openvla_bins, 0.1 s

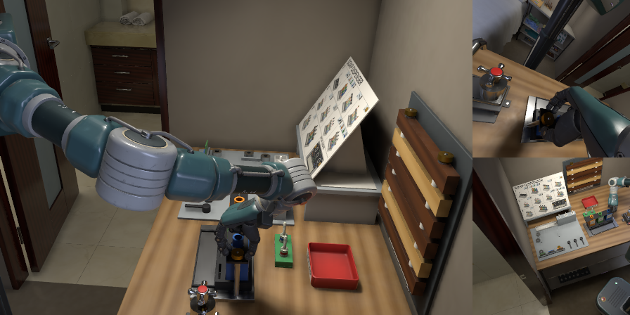R 3 202 918, -2 88 48, -91 -21 35, 34, tips 15 22 124, 24 71 125, 6 71 125, -10 40 66, -21 39 60. Base. Camera 750, 2 -88 -47

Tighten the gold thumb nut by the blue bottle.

128 128 128 129 91 108 74 128 130 128 128 126 128 128 124 128 128 128 128 128 128 128 128 128 128
